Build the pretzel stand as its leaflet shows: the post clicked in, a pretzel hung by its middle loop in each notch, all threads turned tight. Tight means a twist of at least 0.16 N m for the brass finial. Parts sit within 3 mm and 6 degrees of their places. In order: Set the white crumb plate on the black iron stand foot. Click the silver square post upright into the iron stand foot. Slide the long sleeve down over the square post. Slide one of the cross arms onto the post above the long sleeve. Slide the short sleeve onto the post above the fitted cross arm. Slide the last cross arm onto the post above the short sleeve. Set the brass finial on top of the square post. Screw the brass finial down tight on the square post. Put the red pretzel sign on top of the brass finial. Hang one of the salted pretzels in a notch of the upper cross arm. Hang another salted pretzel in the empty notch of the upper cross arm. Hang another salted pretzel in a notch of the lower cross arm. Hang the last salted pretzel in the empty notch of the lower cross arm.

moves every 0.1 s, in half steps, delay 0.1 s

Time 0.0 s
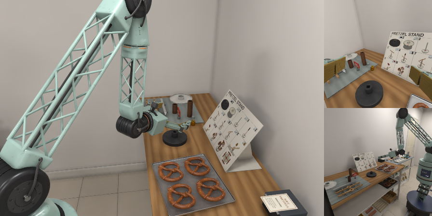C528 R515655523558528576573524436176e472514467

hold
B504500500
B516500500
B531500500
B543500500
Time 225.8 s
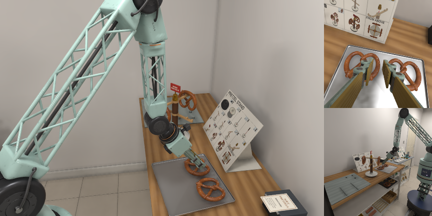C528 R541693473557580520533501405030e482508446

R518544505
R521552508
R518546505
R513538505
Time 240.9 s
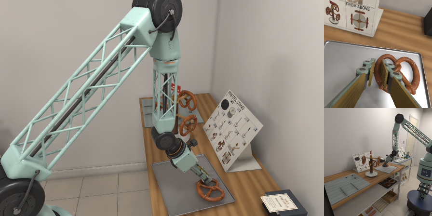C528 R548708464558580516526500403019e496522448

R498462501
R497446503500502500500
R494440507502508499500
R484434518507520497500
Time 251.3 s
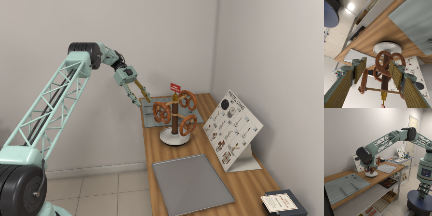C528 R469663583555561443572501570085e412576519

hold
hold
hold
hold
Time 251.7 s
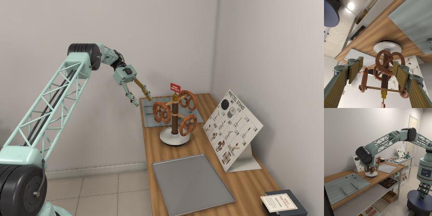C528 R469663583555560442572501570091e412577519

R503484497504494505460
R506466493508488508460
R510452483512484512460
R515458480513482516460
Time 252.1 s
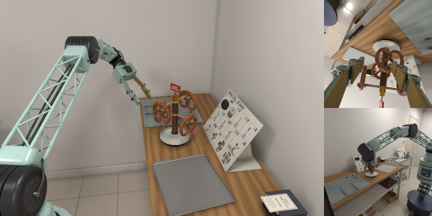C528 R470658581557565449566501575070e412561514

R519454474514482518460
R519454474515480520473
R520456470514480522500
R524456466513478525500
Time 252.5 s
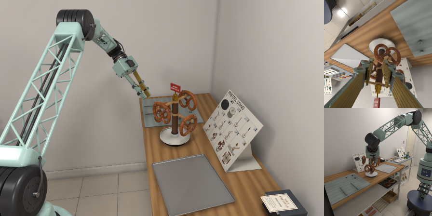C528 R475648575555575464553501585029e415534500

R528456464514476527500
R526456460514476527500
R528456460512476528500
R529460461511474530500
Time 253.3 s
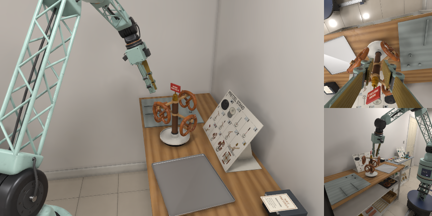C528 R487631558530595494516502599029e430497463

R530468459502474530500
R528468460499474529500
R531470461497474529500
R532470458497474529500
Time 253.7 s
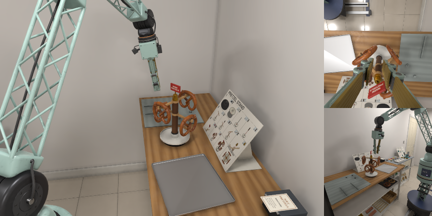C528 R493624549511599499495502600029e439491453

R532472458496474530500
R531472456494474531500
R532474458491474530500
R531474456490474528500
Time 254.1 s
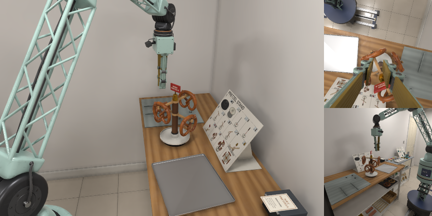C528 R500618540491600496475501597029e450492448

R533476455488474527500
R535474450486474528500
R535478450486474528500
R537478449483474527500
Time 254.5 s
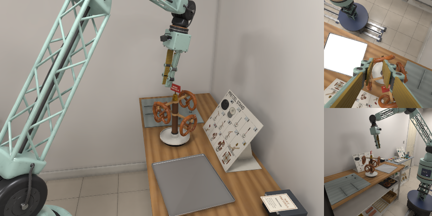C528 R507612529474596487456501590029e462498449

R536480447481474526500
R540484446480472524500
R542484441480472524500
R543492438477474523500
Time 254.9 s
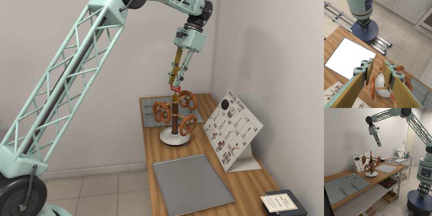C528 R516607517463588471438500579029e474508453

R541502443478476520500
R526504465483484512500
R509502485489494505500
hold
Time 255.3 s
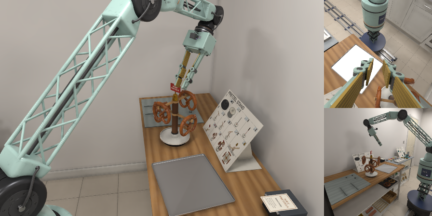C528 R522607509459581459430500571029e480516457

hold
hold
hold
B503500500
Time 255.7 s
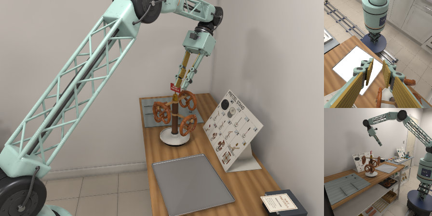C528 R522607509459581457430502571029e480517458

B509500500
B519500500
B529500500
B539500500
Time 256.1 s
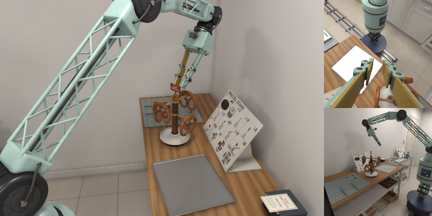C528 R521607517459581458430501571029e480517465

B547500500
B554500500
B558500500
R500500500 B561500500
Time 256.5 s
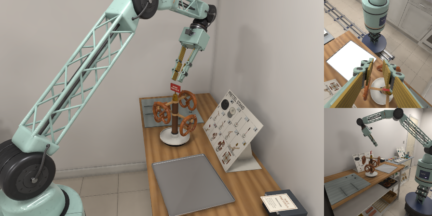C528 R518607539459581458430502571029e477517487

B563500501
B563500501
B561500500
B557500500
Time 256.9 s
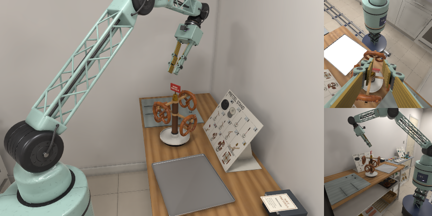C528 R514607566459581457430502571029e473517515

B551500500
B543500500
B535500500
B526500500
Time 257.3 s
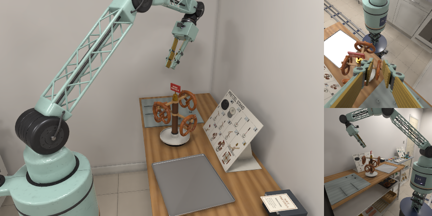C528 R512607586459580457430502571029e471517534

B516500500
hold
hold
R502502504 B500500500
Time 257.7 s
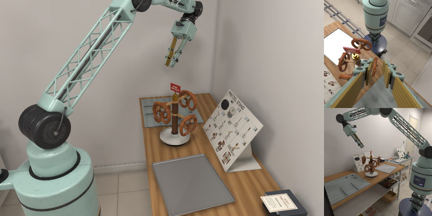C528 R511607590459580457430502571029e470517538

R507518532503496497500
R514538562505494496500
R523556573507492495500
R532572569507492495500
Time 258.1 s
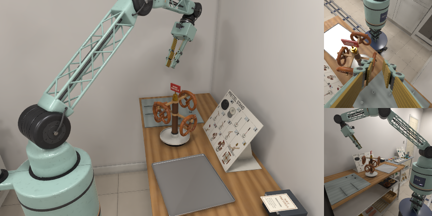C528 R515614600463583458427502568029e472526546

R540584548505496496500
R549592522
R553592490500502500500
R552588469498504501500
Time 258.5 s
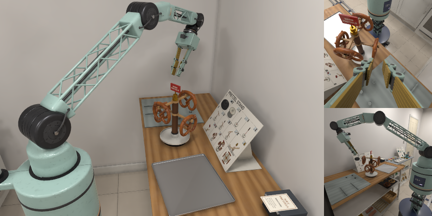C528 R524632606464583458426502567029e480542553

R549580453499506503500
R546570445497506503500
R541560450496504502500
R532550462498504501500
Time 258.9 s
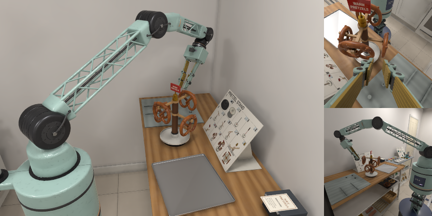C528 R534648595459580457429502570029e490550549

R517528478
R506510493499500498500
hold
hold
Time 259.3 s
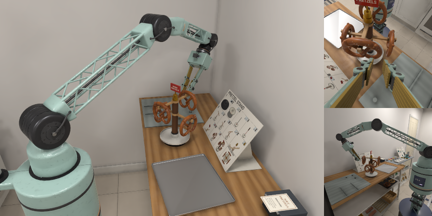C528 R536652593458580457430502571029e492551548

R490510487501500497500
R479522476
R476522474502500499500
R481520480
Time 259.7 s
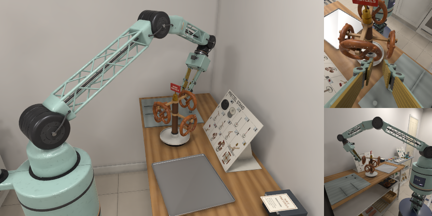C528 R533656589459580457430502571029e490546546

R481516482
R485514485
R492508492
hold
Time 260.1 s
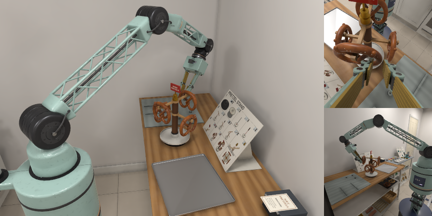C528 R530659585459581457430502571029e489542545

R500500500
R500500500502500499471
hold
hold
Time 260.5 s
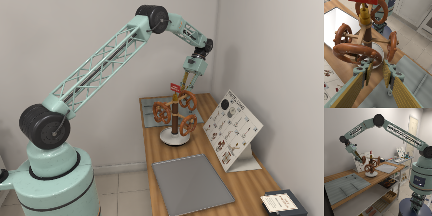C528 R530659586459581458430502571023e488541544

R500500500
hold
hold
hold
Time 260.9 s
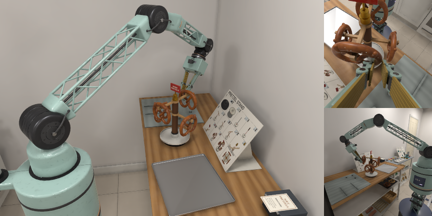C528 R530659586459581458430501571019e488541544

hold
R501498502502502504500
R503496503503502507500
R505496502505502511500
R503496503505502511500
hold
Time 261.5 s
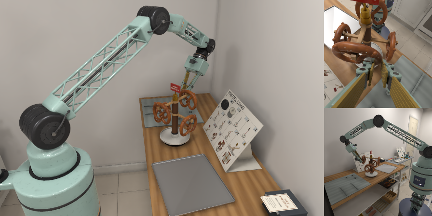C528 R530658586455580461431496572019e491544543

R500502500
R500504500
R502504499
hold
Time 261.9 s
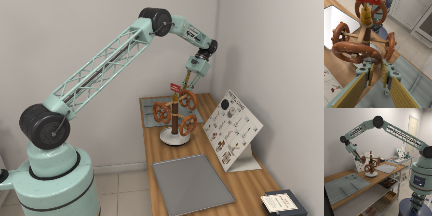C528 R530659586453579462431494572019e492545543

R500502500
hold
hold
hold
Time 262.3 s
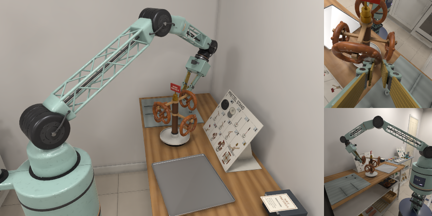C528 R530659586453580462431494572019e492545543

R499502498
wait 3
R500500500500500500510
hold
hold
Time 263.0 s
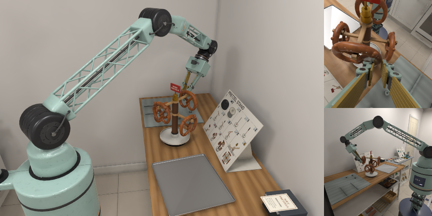C528 R530659586453579462431494572020e492545543

hold
hold
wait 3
R510490509
R521480519
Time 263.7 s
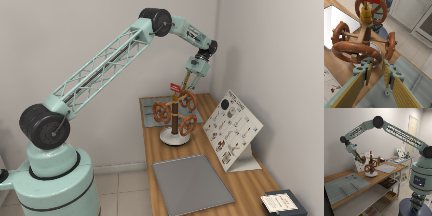C528 R531658587453580462431494572029e492545544

R532474528
R538470532500502500500
R547456532507508495500
R550444524514516492500
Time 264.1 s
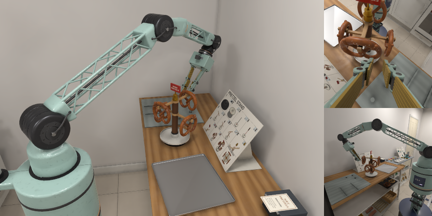C528 R539651593454581464433494574029e495552545

R548430501518524490500
R544428477518530490500
R536432452515534494500
R529440440512536497500
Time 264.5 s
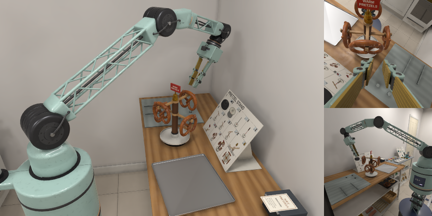C528 R549636589454587482448490585029e498538532

R522452434511538500500
R516462430509538501500
R512474427505536502500
R510484428504534505500
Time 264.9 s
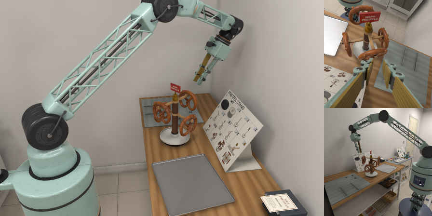C528 R552629574451587501474484595029e498522513

R510494428502534506500
R509502429501534506500
R506514434499534509500
R505524437499534509500
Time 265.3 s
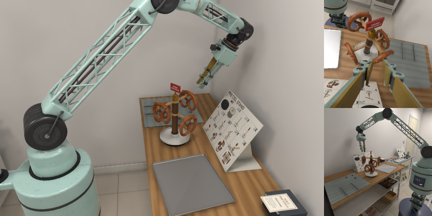C528 R554629559449585516501482598029e499514497

R507532440499534509500
R504538444498534510500
R506546447496534511500
R504552455496534511500
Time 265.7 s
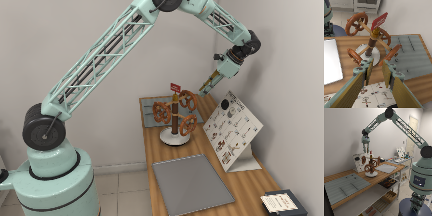C528 R555638547448581529528484595029e502512486

R504558459496532511500
R505562461497532512500
R505568465495532513500
R504572468494532511500
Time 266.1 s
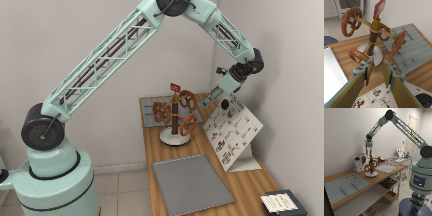C528 R556651538449576540552490585029e508516478

R504578474494532511500
R504578474494532511500
R504576479494528511500
R503564486495522509500
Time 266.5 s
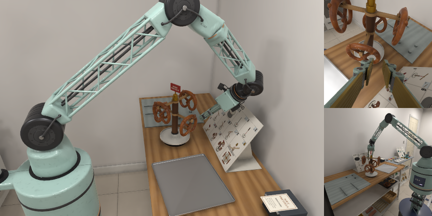C528 R556668533451573549571500571029e516524473

R503538492494512502500
hold
hold
R500500500499500498500
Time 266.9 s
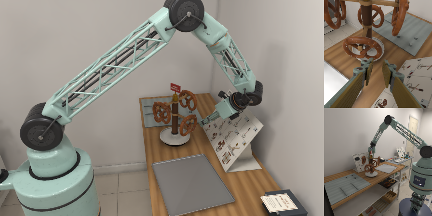C528 R557673532453573550574502567029e517526472

hold
R497502503
R487510514504500498500
R476518526506498498500
